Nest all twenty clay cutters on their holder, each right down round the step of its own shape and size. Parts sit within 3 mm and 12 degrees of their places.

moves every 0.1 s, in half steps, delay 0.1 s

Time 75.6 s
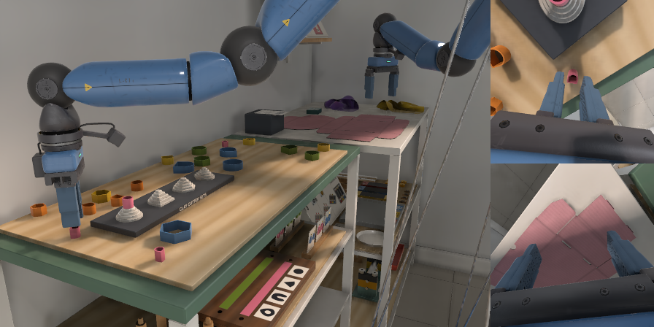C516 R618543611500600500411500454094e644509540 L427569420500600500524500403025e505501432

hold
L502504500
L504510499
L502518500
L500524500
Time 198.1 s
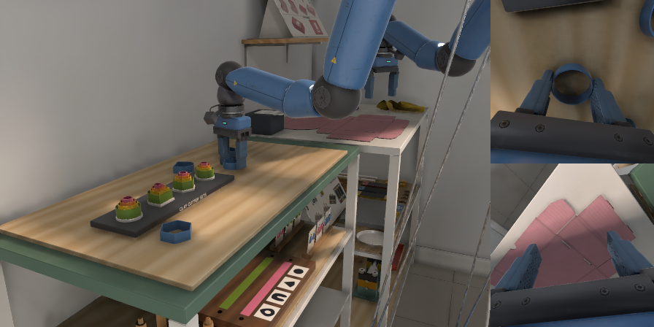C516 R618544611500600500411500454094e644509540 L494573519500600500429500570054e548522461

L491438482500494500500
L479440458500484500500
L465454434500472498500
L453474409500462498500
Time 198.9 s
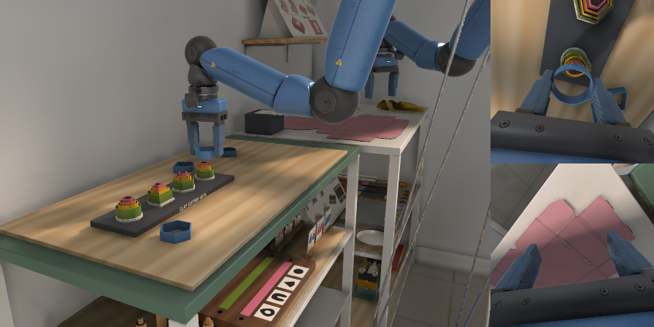C516 R618543611500600500411500454094e644509540 L476559486500600501405500530053e545522452

L438500384498452500500
L438502384498452500500
L436502384499452502500
L436502384499452502500
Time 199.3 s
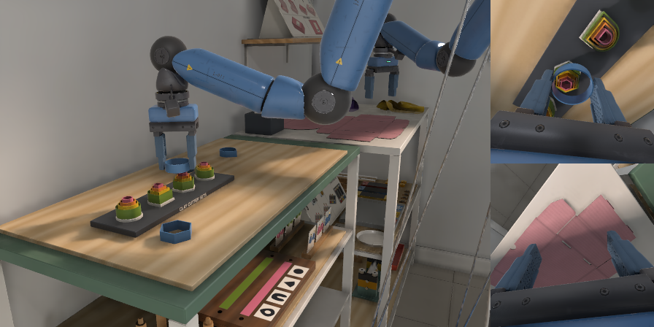C516 R618544611500600500411500454094e644509540 L464560463501600500400501498053e541521448

L437502386498452500500
L443504397498456500500
L451502409498462500500
L465502434500474500500
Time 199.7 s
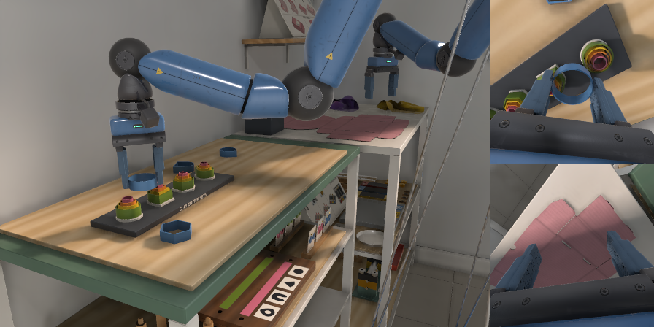C516 R618543611500600500411500454094e644509540 L450560437501600500408501461053e529517440

L478500462500484502500
L490500484499492502500
hold
hold
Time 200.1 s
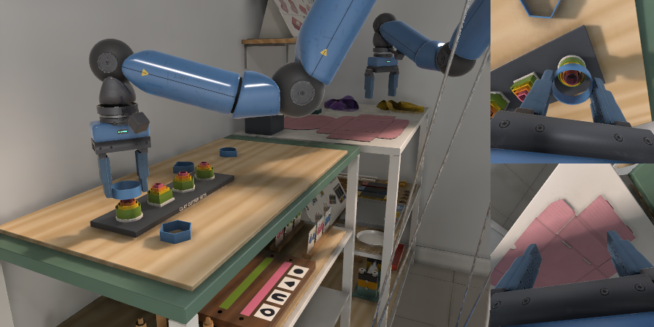C516 R618544611500600500411500454094e644509540 L448561432500600500411500455053e526516438

hold
hold
hold
L500502500
L502508500
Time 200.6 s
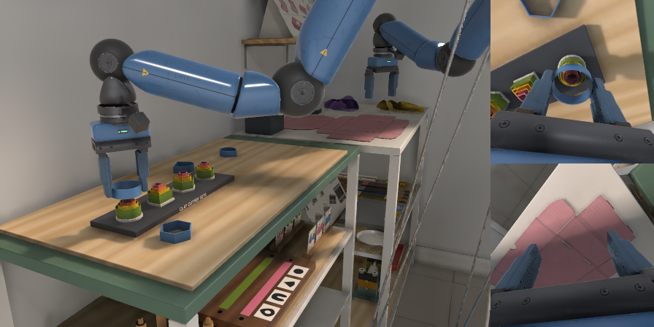C516 R618544611500600500411500454094e644509540 L447561432500600500411500455053e526516439

L502522500
L502534500
L500536500
L500534500
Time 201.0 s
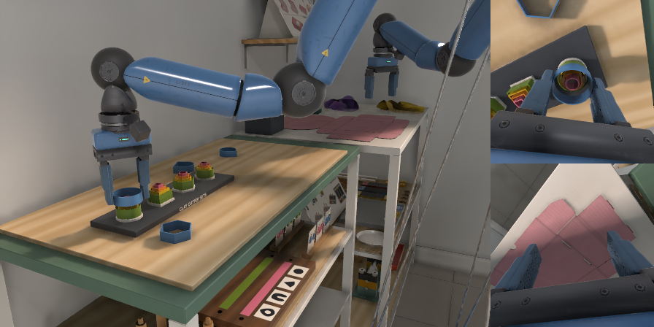C516 R618544611500600500411500454094e644509540 L448566432500600500411500455053e527516439

L500524500
L500516500
L500510500
L502506500500500500510
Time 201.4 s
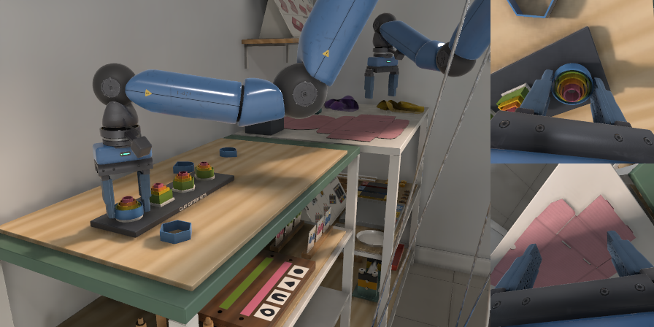C516 R618544611500600500411500454094e644509540 L448571432500600500411500455054e527517439

L500502500500500500508
hold
L500500500
hold
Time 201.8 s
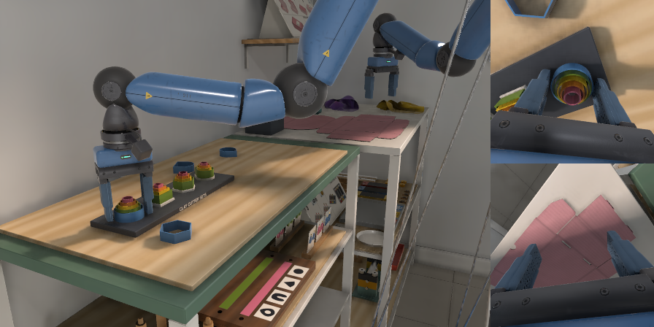C516 R618544611500600500411500454094e644509540 L448572432500600500411500455062e527517439

hold
hold
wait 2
L500490498
L500478498
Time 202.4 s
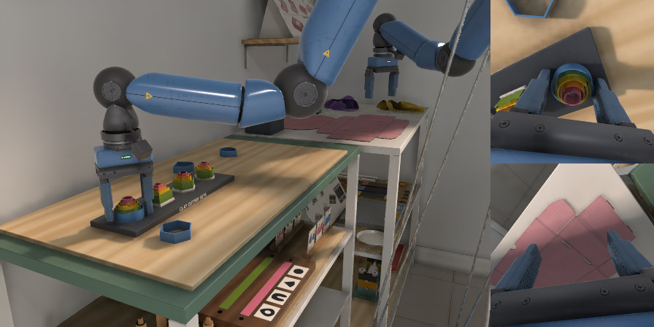C516 R618544611500600500411500454094e644509540 L448572432500600500411500455062e528517439

L500462500
L502452501
L502456508
L503470520500504500497
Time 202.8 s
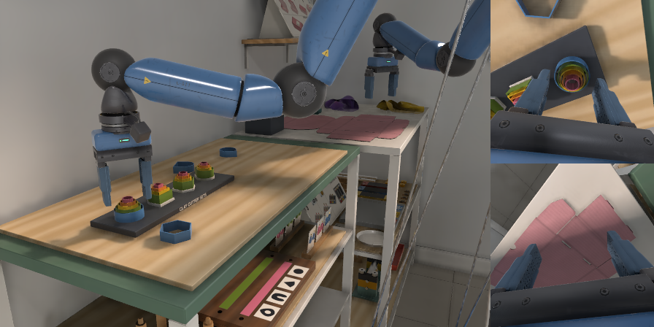C516 R618544611500600500411500454094e644509540 L448563432500600500411499455062e527516439

L508486548500510500500
L514496575500514498500
L519500602500518498500
L520500621502522500500
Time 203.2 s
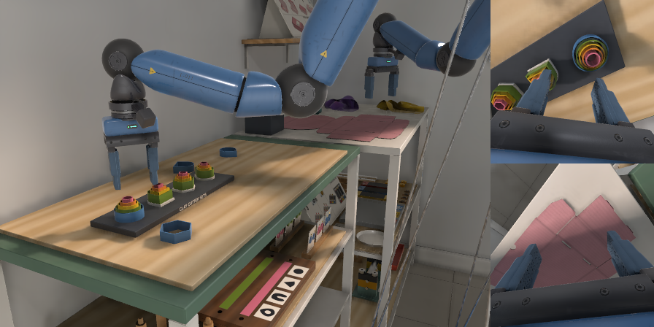C516 R618543611500600500411500454094e644509540 L450561448500600499407500464059e529517444

L522500629502524500500
L522502631500524500500
L522508631500524500500
L522514631502524500500
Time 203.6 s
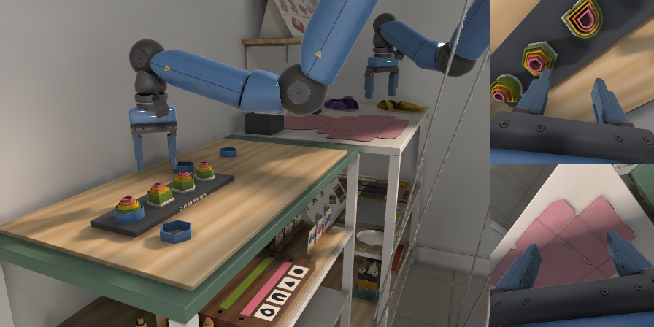C516 R618544611500600500411500454094e644509540 L455562477500600499402500482059e530517453

L522520631502524500500
L522526629502524500500
L521526616502522500500
L516522599502520501500
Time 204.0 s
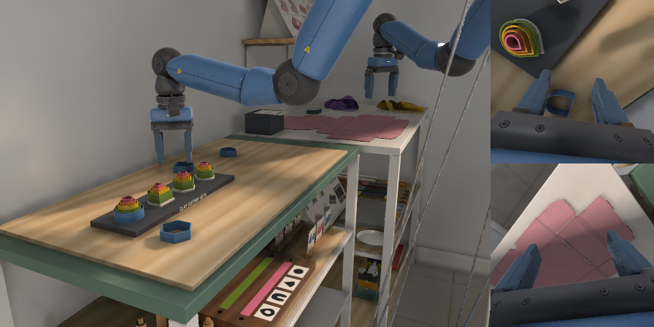C516 R618544611500600500411500454094e644509540 L460567505500600499400500500059e528514464

L512514571502514501500
L507508544502508500500
L502504518
hold
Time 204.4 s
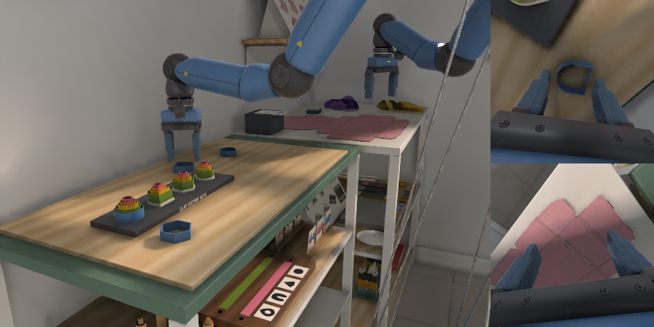C516 R618544612500600500411500454094e644509540 L462569516500600500400500507059e527512470

hold
hold
L500504500
L500510500
